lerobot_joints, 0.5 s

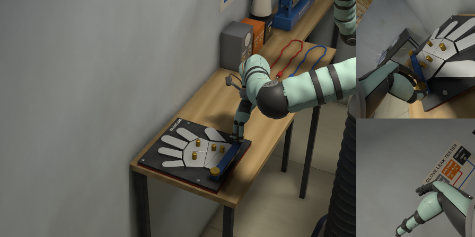R joints 44 15 -14 138 26 -91 148, 480 -73 481, 59 79 17, 81 -59 -5, 81, tips 13 -10 103, 18 89 104, 3 89 105. L joints 64 49 -76 98 118 -143 -140, 439 264 54, 0 0 -100, 19 -98 0, 23, tips 20 -21 104, 20 -57 106, 2 -57 105. Torso joints 280. Base. Camera -44 1471 1096, 40 -69 -60, -87 -49 -2
{"right_j1.pos": 44.0, "right_j2.pos": 14.6, "right_j3.pos": -13.5, "right_j4.pos": 138.2, "right_j5.pos": 26.1, "right_j6.pos": -91.2, "right_j7.pos": 148.4, "right_grip.pos": 100, "right_thumb_x.pos": 12.6, "right_thumb_y.pos": -10.2, "right_thumb_z.pos": 103.3, "right_index_x.pos": 17.8, "right_index_y.pos": 89.0, "right_index_z.pos": 104.3, "right_middle_x.pos": 3.4, "right_middle_y.pos": 89.5, "right_middle_z.pos": 105.3, "left_j1.pos": 63.9, "left_j2.pos": 48.5, "left_j3.pos": -76.4, "left_j4.pos": 97.6, "left_j5.pos": 117.6, "left_j6.pos": -143.1, "left_j7.pos": -139.5, "left_grip.pos": 28, "left_thumb_x.pos": 20.0, "left_thumb_y.pos": -21.5, "left_thumb_z.pos": 104.0, "left_index_x.pos": 20.0, "left_index_y.pos": -57.4, "left_index_z.pos": 105.6, "left_middle_x.pos": 2.5, "left_middle_y.pos": -56.5, "left_middle_z.pos": 104.9, "t1.pos": 280.4, "forward.pos": 0.0, "left.pos": 0.0, "turn_left.pos": 0.0}

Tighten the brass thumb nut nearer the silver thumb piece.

{"right_j1.pos": 44.1, "right_j2.pos": 14.5, "right_j3.pos": -13.6, "right_j4.pos": 138.2, "right_j5.pos": 26.1, "right_j6.pos": -91.2, "right_j7.pos": 148.4, "right_grip.pos": 100, "right_thumb_x.pos": 12.6, "right_thumb_y.pos": -10.2, "right_thumb_z.pos": 103.3, "right_index_x.pos": 17.8, "right_index_y.pos": 89.0, "right_index_z.pos": 104.3, "right_middle_x.pos": 3.4, "right_middle_y.pos": 89.4, "right_middle_z.pos": 105.3, "left_j1.pos": 82.1, "left_j2.pos": 56.4, "left_j3.pos": -87.5, "left_j4.pos": 104.2, "left_j5.pos": 143.7, "left_j6.pos": -139.2, "left_j7.pos": -119.9, "left_grip.pos": 62, "left_thumb_x.pos": 13.2, "left_thumb_y.pos": -5.9, "left_thumb_z.pos": 104.0, "left_index_x.pos": 20.0, "left_index_y.pos": -72.0, "left_index_z.pos": 105.4, "left_middle_x.pos": 5.4, "left_middle_y.pos": -72.6, "left_middle_z.pos": 104.9, "t1.pos": 280.4, "forward.pos": 0.1, "left.pos": 0.1, "turn_left.pos": 0.0}
